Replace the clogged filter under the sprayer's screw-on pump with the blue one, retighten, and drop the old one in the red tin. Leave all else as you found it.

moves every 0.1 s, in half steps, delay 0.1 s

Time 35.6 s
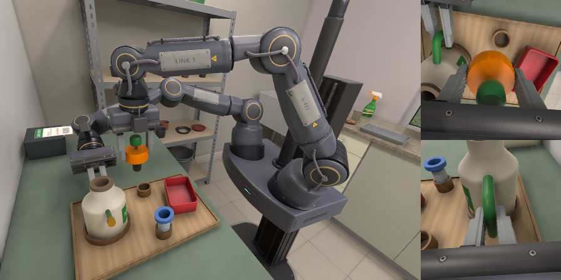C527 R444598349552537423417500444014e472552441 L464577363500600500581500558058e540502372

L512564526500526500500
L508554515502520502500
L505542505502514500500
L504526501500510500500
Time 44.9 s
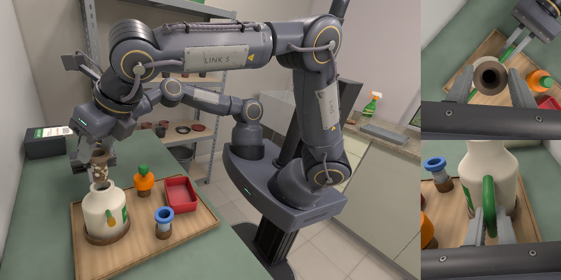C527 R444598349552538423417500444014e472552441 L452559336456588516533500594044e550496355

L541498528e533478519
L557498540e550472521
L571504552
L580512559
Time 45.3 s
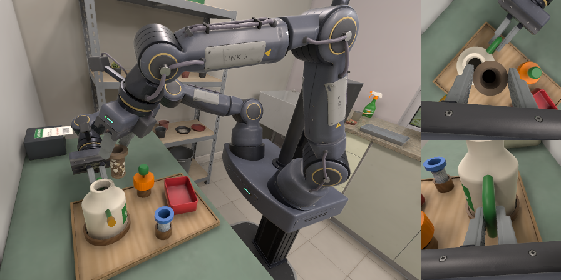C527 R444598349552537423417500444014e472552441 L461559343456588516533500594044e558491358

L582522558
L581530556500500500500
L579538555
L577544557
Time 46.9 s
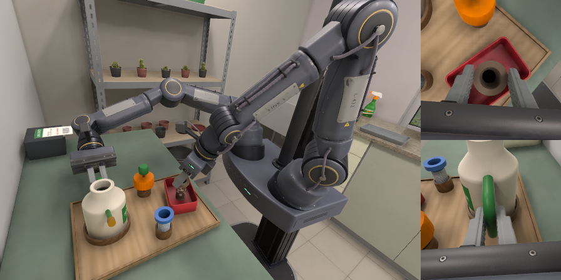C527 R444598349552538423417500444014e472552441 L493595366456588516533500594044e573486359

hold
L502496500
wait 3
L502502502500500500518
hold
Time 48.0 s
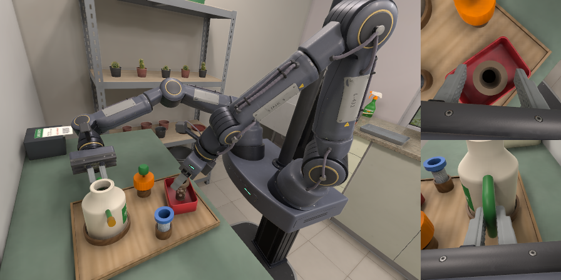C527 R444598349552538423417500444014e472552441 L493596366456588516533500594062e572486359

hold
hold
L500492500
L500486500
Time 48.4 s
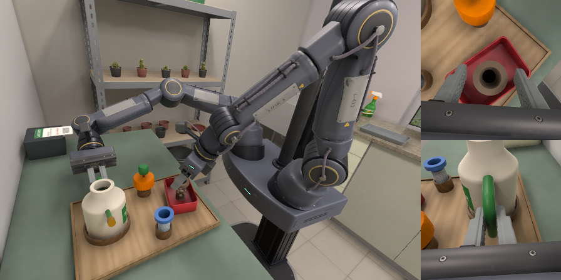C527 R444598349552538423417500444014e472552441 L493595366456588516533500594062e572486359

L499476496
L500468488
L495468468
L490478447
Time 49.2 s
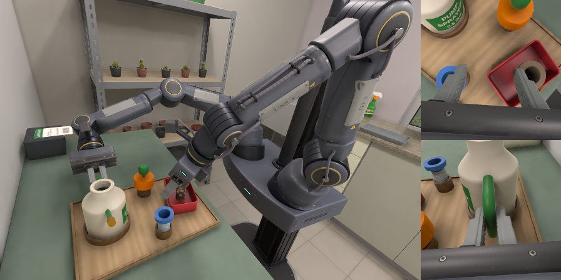C527 R444598349552538423417500444014e472552441 L489589348456588516533500594062e574486353

L490504437
L494500462
L497500482
hold
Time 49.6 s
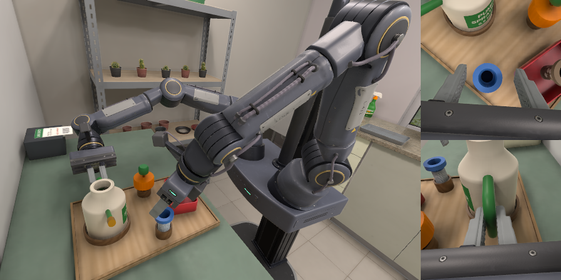C527 R444598349552538423417500444014e472552441 L487590336456588516533500594062e570489348

hold
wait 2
L502502502
L502506502500500500497
L502514502
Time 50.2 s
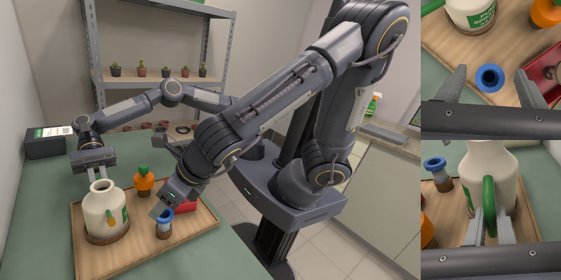C527 R444598349552538423417500444014e472552441 L486590335456588516533500594062e570489348

L502518502
L504522501
L504522499
L502518500
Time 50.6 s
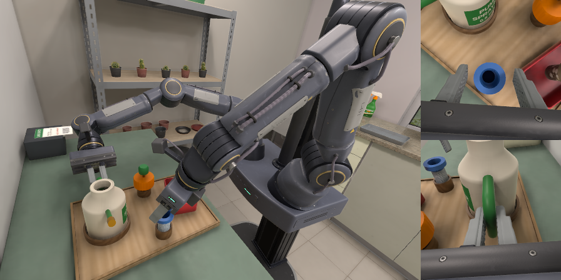C527 R444598349552538423417500444014e472552441 L487594336456588516533500594059e568490347

L502510502
L502504502
hold
hold
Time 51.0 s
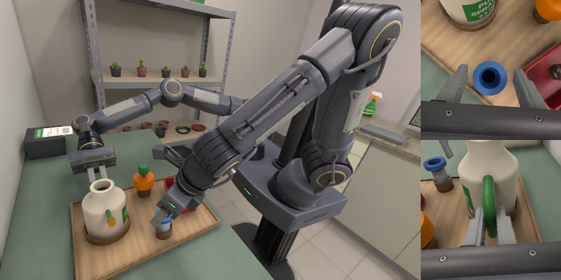C527 R444598349552538423417500444014e472552441 L487597336456588516533500594059e566491346

L502498500500500500481
hold
hold
hold
hold
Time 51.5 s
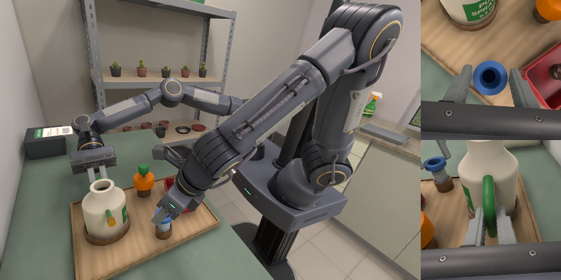C527 R444598349552538423417500444014e472552441 L487597335456588516533500594044e566491346

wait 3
L502488502
L502474502
L500452502
L500434502
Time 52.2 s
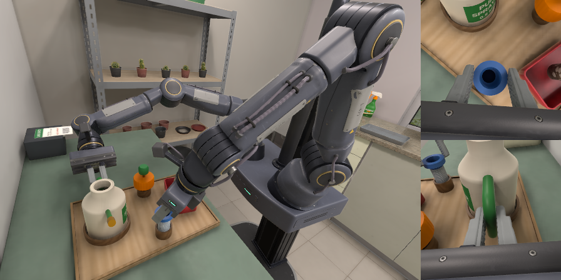C527 R444598349552538423417500444014e472552441 L487594335456588516533500594044e568490347

L492418501
L482412501
L466410501
L452410501
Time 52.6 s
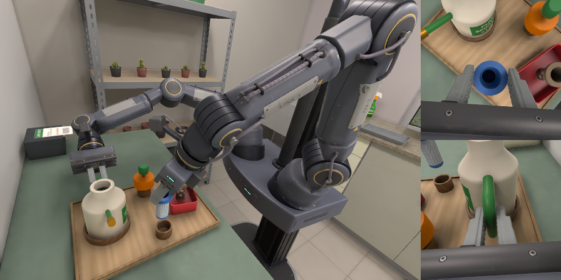C527 R444598349552538423417500444014e472552441 L485579336456588516533500594044e574487350

L438420501
L430434503
L422452504
L419472502
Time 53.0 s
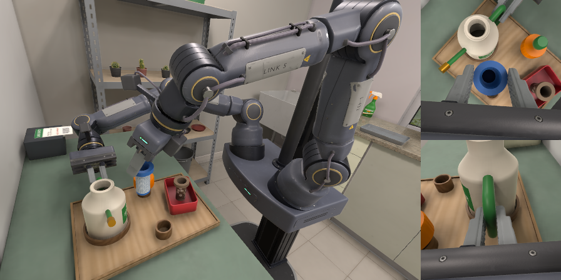C527 R444598349552538423417500444014e472552441 L473562336456589516533500594044e569488353

L423492501
L429502501
L450504502
L468502501
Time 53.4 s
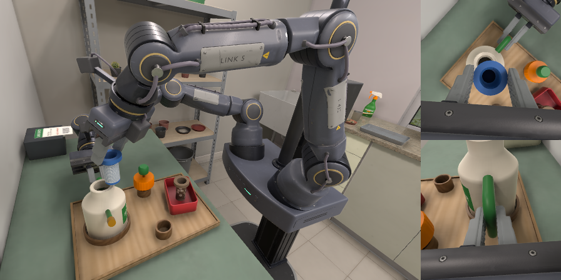C527 R444598349552537423417500444014e472552441 L456559336457589516533499594044e554494355

L486500502
hold
hold
hold
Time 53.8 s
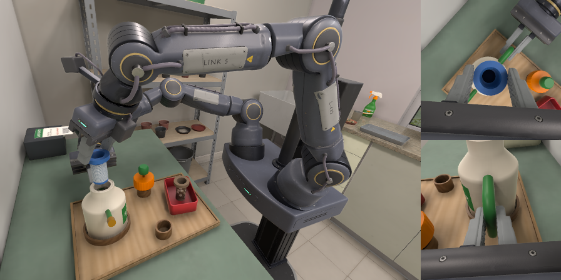C527 R444598349552538423417500444014e472552441 L452560336456588516533500594044e550496355

L504500499
L504504499
L504510499
L502516500
L502524500
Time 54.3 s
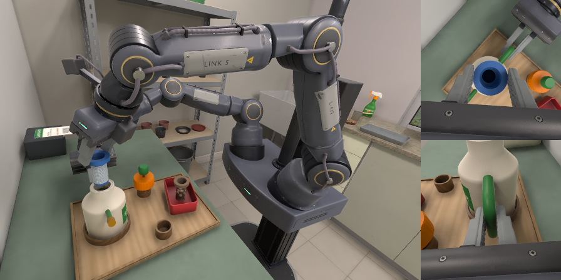C527 R444598349552538423417500444014e472552441 L452561336456588516533500594044e550496355

L502530500
L502538502
L502544502
L502546500
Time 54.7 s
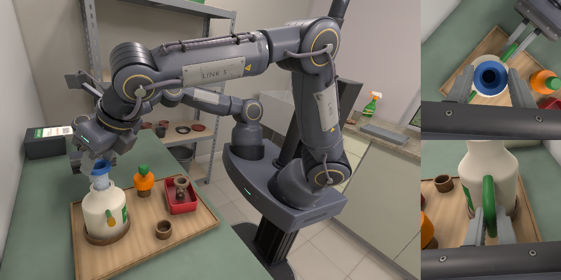C527 R444598349552538423417500444014e472552441 L452567336456588516533500594044e549497354

L504542499
L504532499
L502522502
L502512502
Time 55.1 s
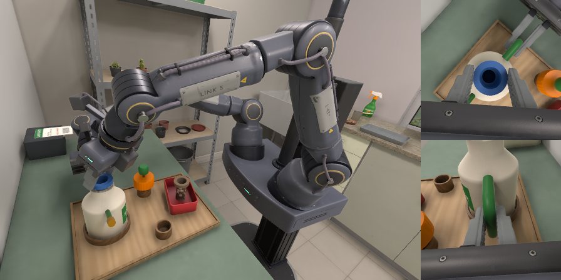C527 R444598349552537423417500444014e472552441 L452576336456588516533500594044e547499354

L502504502
L502502500
hold
hold
L502498500
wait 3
L502498502500500500518
hold
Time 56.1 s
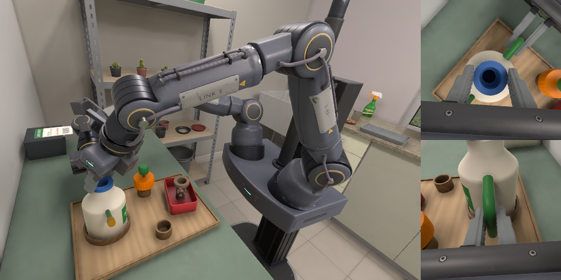C527 R444598349552538423417500444014e472552441 L452578336456588516533500594044e547499353

hold
hold
hold
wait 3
L502494500
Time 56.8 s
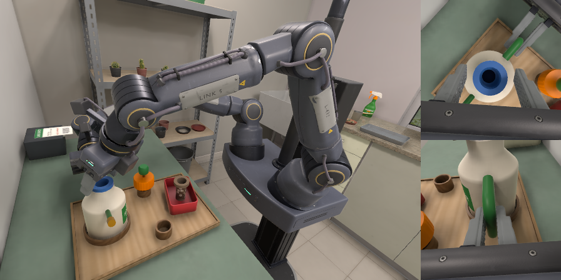C527 R444598349552538423417500444014e472552441 L452578336456588516533500594062e547499353

L502488500
L502478502498502500500
L505472507498504498504
L509472517495510495500
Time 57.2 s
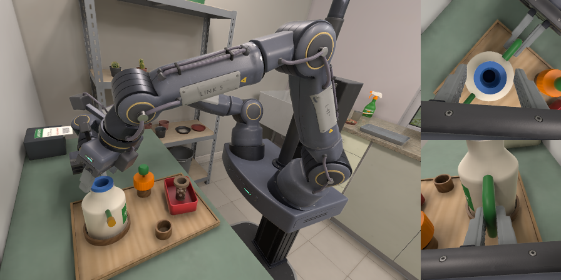C527 R444598349552538423417500444014e472552441 L452575336456589516534500594062e547498354

L512476525493516493508
L518486536490524489500
L521494543488530486505
L521500545486532486500
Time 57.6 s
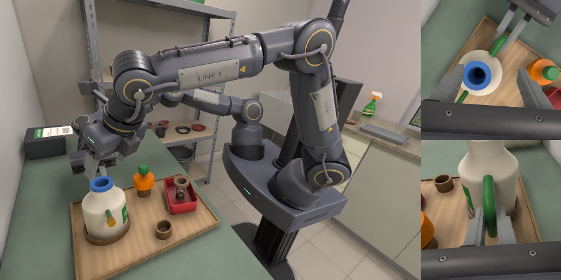C527 R444598349552538423417500444014e472552441 L455571342464592516546503588075e548497356

L523502547486534486503
L525508547485534484500
L523514547485532484500
L521522545486532486500
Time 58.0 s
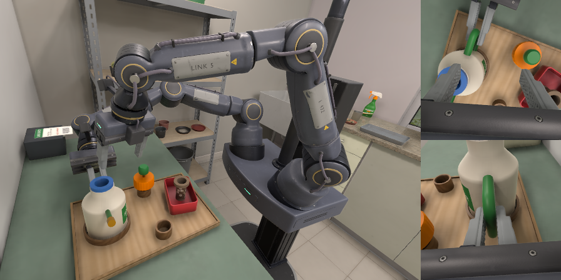C527 R444598349552538423417500444014e472552441 L459572351478597513567505574078e547498361

L523528545488532486500
L523532543487532484500
L523534545485532484500
L520530541488530486500
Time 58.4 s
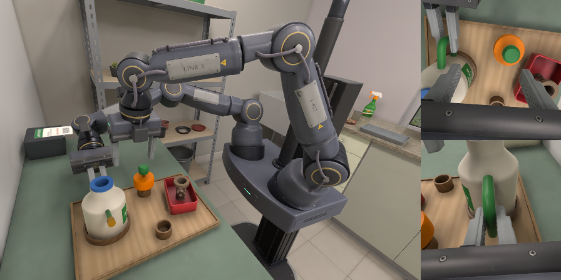C527 R444598349552537423417500444014e472552441 L463579361491599507583503556078e544499366

L517526534490526489500
L513518522493518493500
L511512517495512495500
L505504507
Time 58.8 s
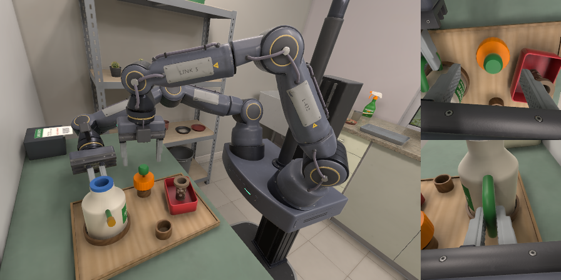C527 R444598349552537423417500444014e472552441 L466584367499600501591500542078e542501371

hold
L502500500500500500500
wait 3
L504504499
L504512499
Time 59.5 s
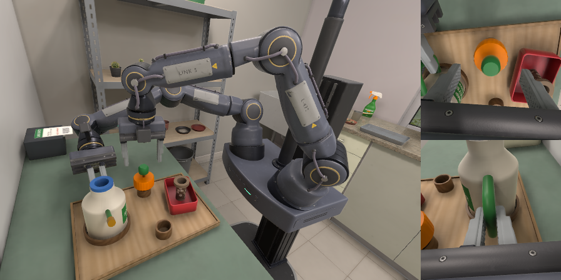C527 R444598349552537423417500444014e472552441 L466584368500600500591500540078e541502372

L502524500
L502536500500500500496
L502548500
L504554497500500500495
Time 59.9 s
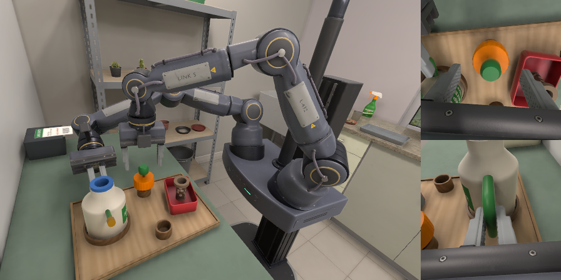C527 R444598349552537423417500444014e472552441 L466589368500600500591500540078e540503372

L504550497
L504542499
L504530501
L502518500
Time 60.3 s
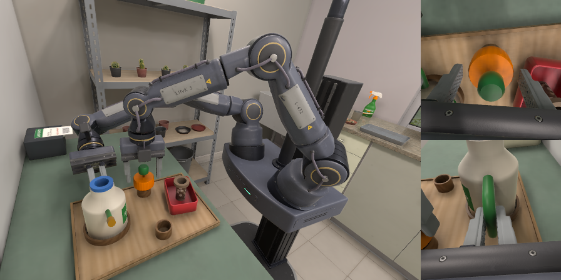C527 R444598349552537423417500444014e472552441 L466599367501600500591499540073e537505373

L502506500
hold
L502498500
L502498500500500500478
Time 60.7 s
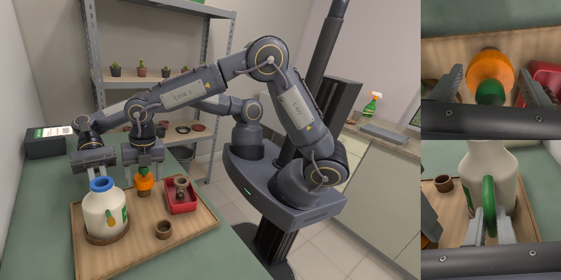C527 R444598349552537423417500444014e472552441 L466602368500600500591500540073e536506373

hold
hold
hold
hold
hold
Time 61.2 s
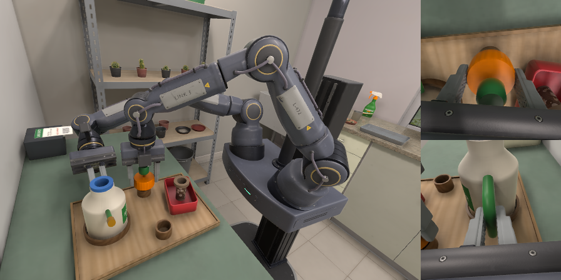C527 R444598349552537423417500444014e472552441 L466602367501600500591499540058e536506373

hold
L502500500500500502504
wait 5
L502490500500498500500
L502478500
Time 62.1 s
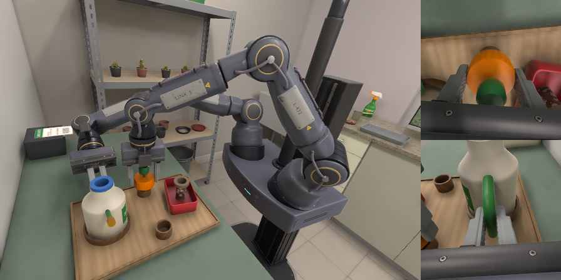C527 R444598349552537423417500444014e472552441 L467602367500600500591500540058e536506373

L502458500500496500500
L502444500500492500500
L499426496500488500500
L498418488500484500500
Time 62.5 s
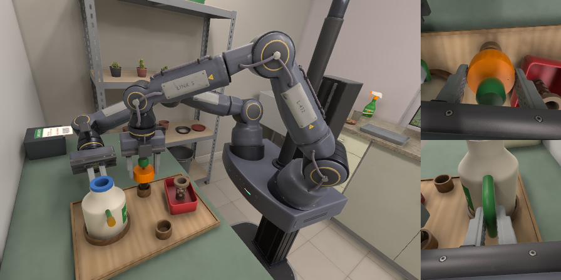C527 R444598349552537423417500444014e472552441 L466593367500600500590500545059e538504373

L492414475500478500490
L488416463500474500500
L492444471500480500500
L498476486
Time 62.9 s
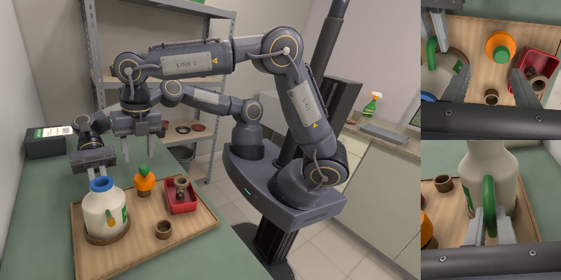C527 R444598349552537423417500444014e472552441 L464576362500600500581500558052e541502371

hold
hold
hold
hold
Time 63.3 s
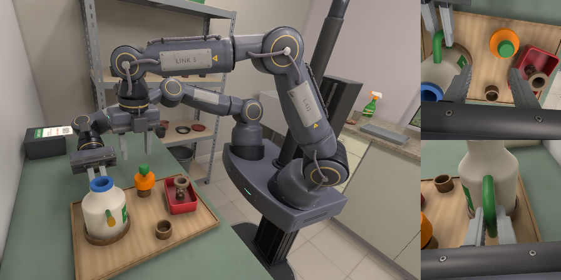C527 R444598349552537423417500444014e472552441 L464575361500600500580500560049e541502371

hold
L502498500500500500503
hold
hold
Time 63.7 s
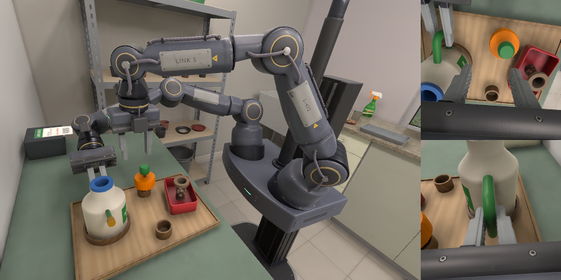C527 R444598349552537423417500444014e472552441 L464575361500600500580500560049e541502371

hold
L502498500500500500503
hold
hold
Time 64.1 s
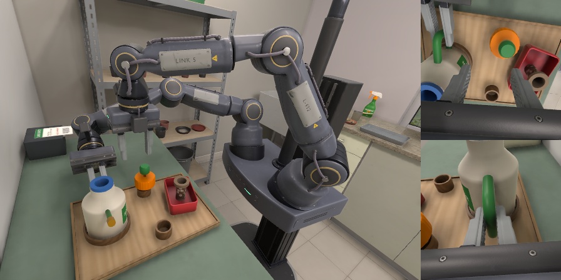C527 R444598349552537423417500444014e472552441 L464574361500600500580500560052e541502371

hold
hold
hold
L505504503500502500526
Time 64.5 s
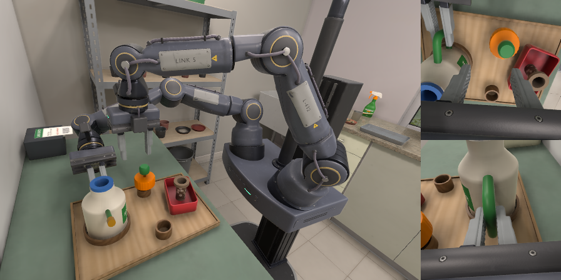C527 R444598349552537423417500444014e472552441 L464574361500600500580500560052e541502370

L507512507500504500500
L508522513500508502500
L511530519500512502500
L511540523500516500500
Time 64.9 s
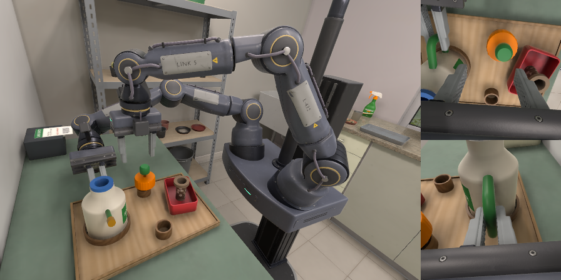C527 R444598349552537423417500444014e472552441 L465578363500600500583500556069e541501371

L511548523500518500500
L511552521500516500500
L508552515500512500497
L505554509500510500500
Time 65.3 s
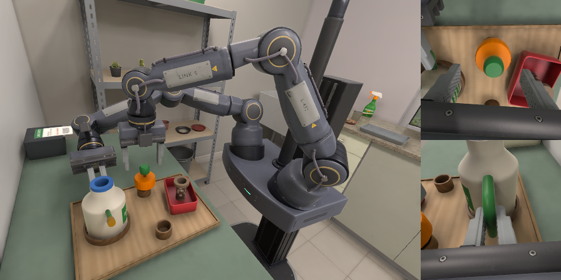C527 R444598349552537423417500444014e472552441 L467588367500600500589500546078e541502372

L505552503500508500495
L504548501
L502540500500504502500
L502526500
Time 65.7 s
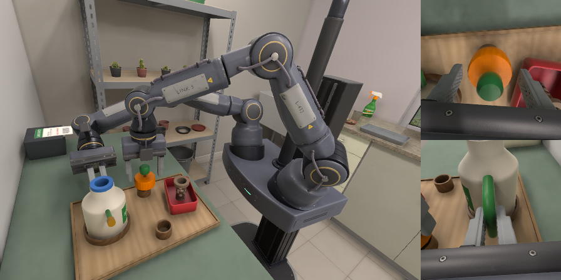C527 R444598349552537423417500444014e472552441 L467599368500600500591500542073e538505373

L502518500500502500500
L502508500
hold
hold
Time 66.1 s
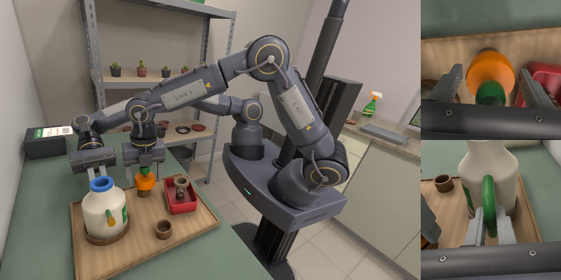C527 R444598349552537423417500444014e472552441 L467602368500600500591500541073e536506373

L502498500500500500477
L502498500
hold
hold
hold
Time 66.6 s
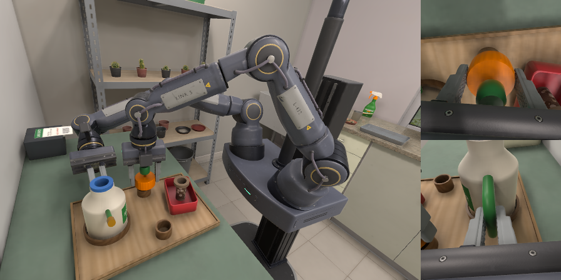C527 R444598349552537423417500444014e472552441 L467602368500600500591500541058e536506373

hold
L502498500500500500492
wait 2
L502490500
L502478500500498502500
L502458500500494502500
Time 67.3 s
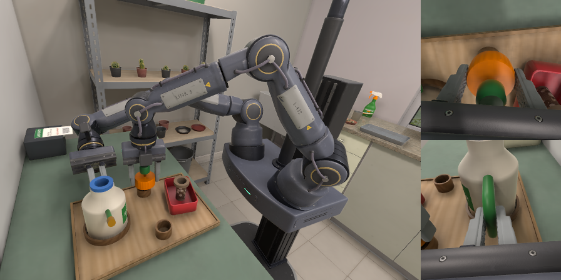C527 R444598349552537423417500444014e472552441 L467601368500600500591500541058e536506373

L504442499500492500500
L501426496500488500500
L496418488500484500500
L492414475500478500500
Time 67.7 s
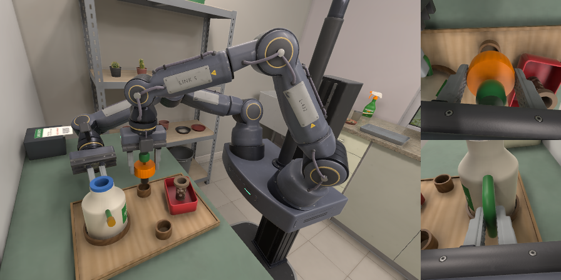C527 R444598349552537423417500444014e472552441 L467589367500600500588500547058e540502373

L488414463500474500500
L483418452500470500500
L480424446500468500500
L479434440500466500500
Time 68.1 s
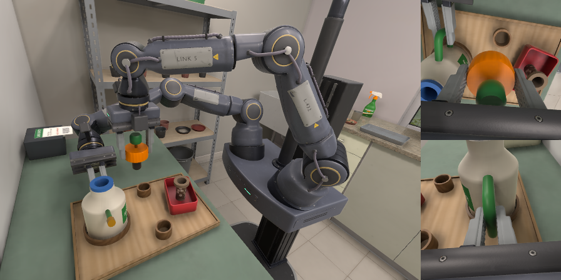C527 R444598349552538423417500444014e472552441 L463571359500600500577500564058e541501371

L479450439500466500500
L476468433500464500500
L474486433498466500500
L477498439498470500500
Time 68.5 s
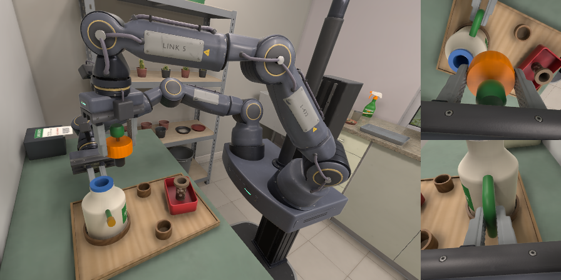C527 R444598349552538423417500444014e472552441 L458562346500600500559500581058e536506365

L482504448500474500500
L488504461500480500500
L492504475500488500500
L499502490
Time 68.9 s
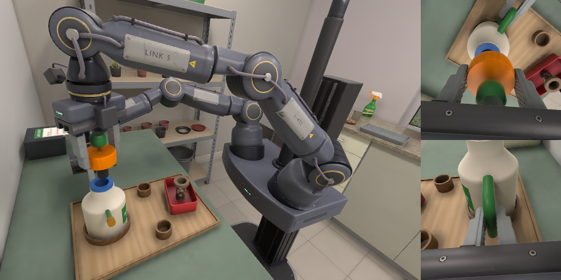C527 R444598349552538423417500444014e472552441 L454563336500600500544500590058e529514359

hold
hold
hold
L502500500
L502504500500498500500
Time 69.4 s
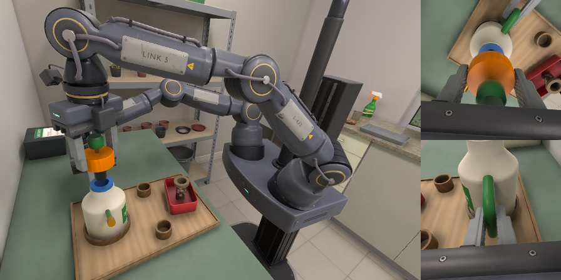C527 R444598349552538423417500444014e472552441 L454563335500600500543500590058e528516358

L502510502
L504518501
L504524501500496502500
L504528499500494502500
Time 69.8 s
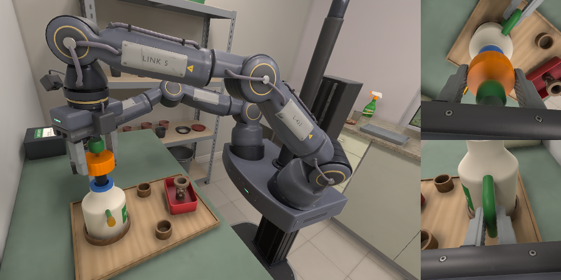C527 R444598349552538423417500444014e472552441 L453566335500600500542500591058e528516358

L502532502500490500500
L502534502500486500500
L502534500500484500500
L504528499500486500500
